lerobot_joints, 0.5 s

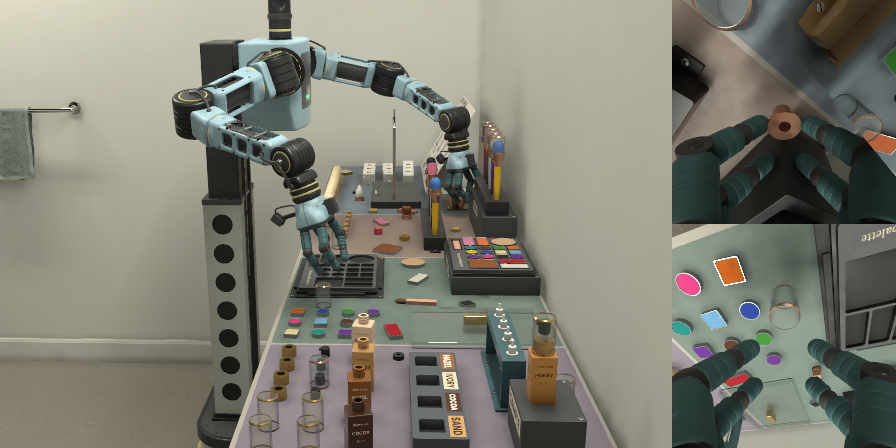R joints 108 132 -115 95 84 -61 -110, 229 -662 919, 33 -8 -94, 26 97 1, 38, tips 19 -27 131, 19 27 131, -19 27 131, -19 -27 131. L joints 78 15 -101 69 78 -63 -82, 560 35 879, 17 -9 -98, 75 65 7, 25, tips 19 21 131, 19 -20 131, -19 -16 130, -19 19 131. Torso joints 762. Base. Camera 349 -2183 1424, -7 96 -27, 100 7 -2
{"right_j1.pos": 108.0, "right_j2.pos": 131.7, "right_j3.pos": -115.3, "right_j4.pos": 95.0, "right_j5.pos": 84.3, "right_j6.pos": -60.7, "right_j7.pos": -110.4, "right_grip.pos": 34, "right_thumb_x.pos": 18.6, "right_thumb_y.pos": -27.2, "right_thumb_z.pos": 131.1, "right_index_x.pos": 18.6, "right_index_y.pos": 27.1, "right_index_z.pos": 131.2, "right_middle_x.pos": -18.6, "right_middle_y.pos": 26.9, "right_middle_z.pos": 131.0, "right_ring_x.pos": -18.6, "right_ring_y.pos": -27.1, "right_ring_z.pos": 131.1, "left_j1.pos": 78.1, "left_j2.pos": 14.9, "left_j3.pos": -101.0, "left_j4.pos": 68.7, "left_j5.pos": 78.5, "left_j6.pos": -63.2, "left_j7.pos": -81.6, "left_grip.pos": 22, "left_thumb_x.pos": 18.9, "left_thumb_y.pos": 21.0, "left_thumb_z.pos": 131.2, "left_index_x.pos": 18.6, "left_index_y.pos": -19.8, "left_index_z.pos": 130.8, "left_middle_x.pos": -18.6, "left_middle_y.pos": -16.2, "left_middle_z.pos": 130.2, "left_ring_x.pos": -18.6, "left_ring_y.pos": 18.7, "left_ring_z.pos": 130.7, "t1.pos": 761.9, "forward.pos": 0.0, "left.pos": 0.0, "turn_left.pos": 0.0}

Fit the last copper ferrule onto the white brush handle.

{"right_j1.pos": 108.0, "right_j2.pos": 131.7, "right_j3.pos": -115.4, "right_j4.pos": 95.0, "right_j5.pos": 84.2, "right_j6.pos": -60.6, "right_j7.pos": -110.4, "right_grip.pos": 34, "right_thumb_x.pos": 18.6, "right_thumb_y.pos": -27.2, "right_thumb_z.pos": 131.1, "right_index_x.pos": 18.6, "right_index_y.pos": 27.2, "right_index_z.pos": 131.1, "right_middle_x.pos": -18.6, "right_middle_y.pos": 26.9, "right_middle_z.pos": 130.9, "right_ring_x.pos": -18.6, "right_ring_y.pos": -26.6, "right_ring_z.pos": 131.0, "left_j1.pos": 89.1, "left_j2.pos": 19.0, "left_j3.pos": -96.5, "left_j4.pos": 80.6, "left_j5.pos": 84.2, "left_j6.pos": -73.6, "left_j7.pos": -82.8, "left_grip.pos": 8, "left_thumb_x.pos": 18.9, "left_thumb_y.pos": 15.8, "left_thumb_z.pos": 128.6, "left_index_x.pos": 18.6, "left_index_y.pos": -11.6, "left_index_z.pos": 128.2, "left_middle_x.pos": -18.6, "left_middle_y.pos": -12.4, "left_middle_z.pos": 128.3, "left_ring_x.pos": -18.6, "left_ring_y.pos": 12.4, "left_ring_z.pos": 128.3, "t1.pos": 762.3, "forward.pos": 0.0, "left.pos": 0.1, "turn_left.pos": 0.0}
